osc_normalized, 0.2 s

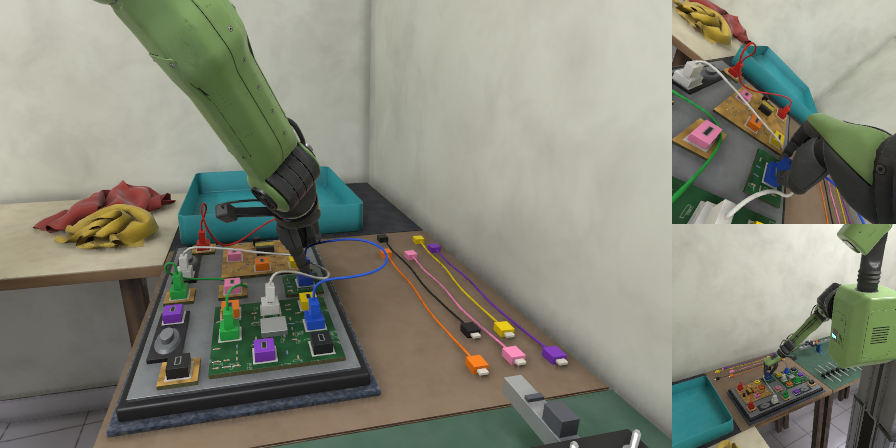R 258 -535 70, 19 -12 -97, 97 20 16, 4, tips 11 35 123, 16 63 126, 7 45 63, -10 43 55. Base. Camera -386 -673 359, 94 12 -32, 12 -99 -1

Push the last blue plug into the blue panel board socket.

[-0.030, -0.014, -0.007, 0.135, 0.014, -0.135, 1.00, 0.000, 0.000, 0.000, 0.000, 0.000, 0.000, 0.000, 0.000, 0.000, 0.000, 0.000, 0.000, 0.000, 0.000, 0.000]
